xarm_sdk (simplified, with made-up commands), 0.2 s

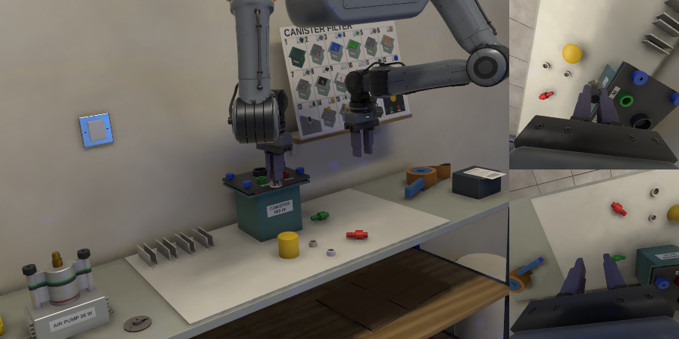R 209 -190 238, 0 0 -100, -1 100 0, 34. L 259 95 220, 4 4 -100, 97 25 4, 16. Base. Camera -977 865 651, 84 -48 -27, -52 -85 -9
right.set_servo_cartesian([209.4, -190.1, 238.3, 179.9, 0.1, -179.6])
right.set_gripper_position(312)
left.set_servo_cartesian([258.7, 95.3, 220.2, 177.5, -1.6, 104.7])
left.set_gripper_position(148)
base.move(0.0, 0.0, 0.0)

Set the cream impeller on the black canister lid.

right.set_servo_cartesian([209.7, -190.2, 238.4, 179.9, 0.1, -179.6])
left.set_servo_cartesian([306.3, 80.9, 241.2, 177.5, -1.6, 100.2])
left.set_gripper_position(86)
base.move(-0.1, 0.0, 0.0)
